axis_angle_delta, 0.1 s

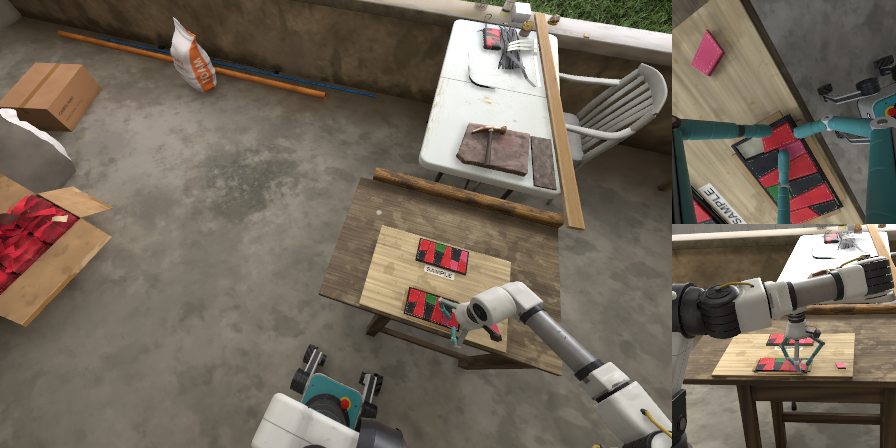R 470 -288 4, 1 -1 -100, -56 83 -1, 31, tips 0 -24 167, 18 11 167, -19 11 167. Base. Camera 183 16 1024, 43 18 -89, 39 -92 -1

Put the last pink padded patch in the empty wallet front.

position: 0.2 -0.6 0.8; rotation: 0.06 0.06 1.00 1.0; gripper: 4.0; thumb: 0.0 -0.3 0.0; index: 0.5 0.3 0.0; middle: -0.4 0.2 0.0
base: 0.0 0.0 0.0
